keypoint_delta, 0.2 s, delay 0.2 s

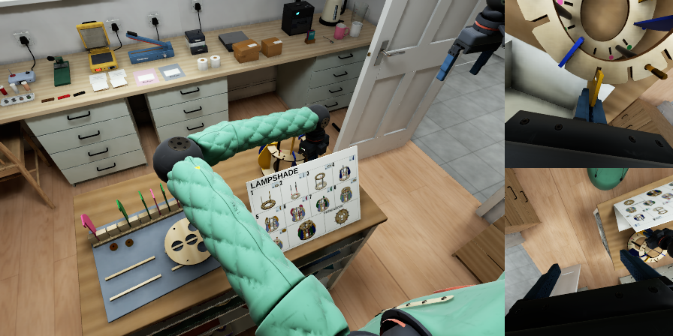R 602 434 746, 0 100 0, -95 0 -31, 110. L 256 826 730, 11 99 -13, 77 0 63, 3. Base. Camera 970, 2 76 65, 100 -3 0

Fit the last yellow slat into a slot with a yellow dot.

R500500500 L500505500479503520486504526 B500500500
